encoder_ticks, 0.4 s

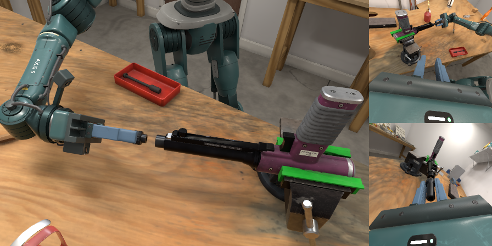R joints 31 56 -18 41 -29 82 -149, 530 -491 128, 64 77 2, 51 -44 74, 22. L joints 75 21 -45 80 -80 77 -35, 538 -12 320, 5 -84 -54, -100 -5 -1, 24. Torso joints 461. Base. Camera 869 -603 514, -60 39 -70, 49 87 6
2397,2687,1840,2512,1719,2985,351,22,2897,2292,1534,2961,1138,2929,1651,24,461,0,0,2048

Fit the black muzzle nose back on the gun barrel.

2380,2700,1841,2578,1695,2919,319,0,2897,2292,1534,2961,1138,2929,1652,24,461,0,0,2048
